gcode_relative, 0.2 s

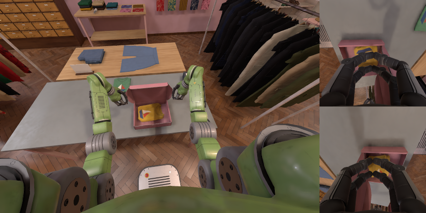R 589 -187 217, 19 26 -95, -98 4 -19, 0, tips 19 -7 146, 18 8 146, -18 7 146, -18 -8 146. L 587 187 218, 18 -26 -95, 98 4 18, 0, tips 18 7 141, 18 -3 143, -18 -6 142, -18 4 141. Base. Camera 104 -9 831, 55 -7 -83, -12 -99 0

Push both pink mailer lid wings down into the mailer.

T1 G91 G1 X5.5 Y-7.0 Z3.3 A-1.8 B-0.1 C2.0 S36.2
T1 M100 (thumb) 0.0 -13.3 -0.3
T1 M100 (index) 0.0 13.0 0.6
T1 M100 (middle) 0.0 14.7 0.6
T1 M100 (ring) 0.0 -13.9 0.6
T2 G91 G1 X5.7 Y6.5 Z3.1 A2.0 B-0.2 C-2.0 S40.0
T2 M100 (thumb) 0.0 31.9 9.9
T2 M100 (index) 0.0 -42.3 17.6
T2 M100 (middle) 0.0 -40.6 16.8
T2 M100 (ring) 0.0 41.6 16.8
